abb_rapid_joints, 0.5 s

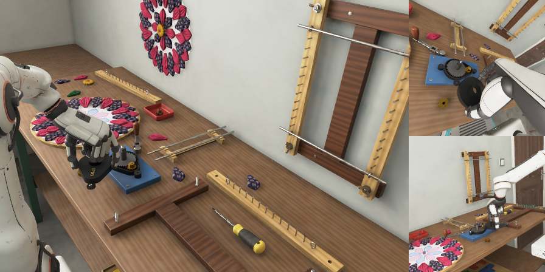R joints -64 -3 117 -64 90 84, 359 317 888, -1 0 -100, 83 -56 -1, 62, tips 21 11 177, 22 123 178, 9 64 89, -15 61 79, -31 59 72. Torso joints 335. Base. Camera 7 -564 1524, 57 65 -50, 77 -64 5
MoveAbsJ [-64.1,-2.8,116.6,-63.8,90.3,83.9], vmax, fine, tool0;
g_MoveTo 61.6;
Set_thumb [20.8,10.6,176.8];
Set_index [21.8,123.0,178.0];
Set_middle [9.0,64.1,88.7];
Set_ring [-14.5,61.0,79.1];
Set_little [-31.1,59.3,71.8];
Set_torso [335.4];
Set_base [0.0,0.0,0.0];

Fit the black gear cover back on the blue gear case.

MoveAbsJ [-58.5,-4.1,112.9,-61.8,80.6,69.7], vmax, fine, tool0;
g_MoveTo 46.2;
Set_thumb [23.4,53.4,170.6];
Set_index [24.4,80.2,171.9];
Set_middle [9.0,64.2,88.5];
Set_ring [-15.0,61.6,78.7];
Set_little [-30.1,58.6,72.6];
